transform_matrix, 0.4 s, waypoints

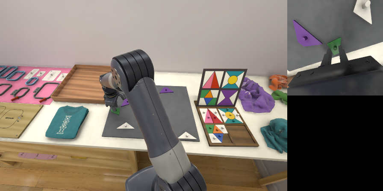R 552 162 44, 0 0 -100, -91 41 0, 25. Base. Camera 18 132 690, 66 -19 -73, -28 -96 0
matrix: -0.406 -0.914 0.001 0.552 -0.914 0.406 -0.002 0.162 0.001 -0.002 -1.000 0.044; gripper: 0.025
base: 0.000 0.000 0.000

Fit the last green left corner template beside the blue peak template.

matrix: -0.406 -0.914 0.002 0.552 -0.914 0.406 -0.002 0.161 0.001 -0.002 -1.000 0.028
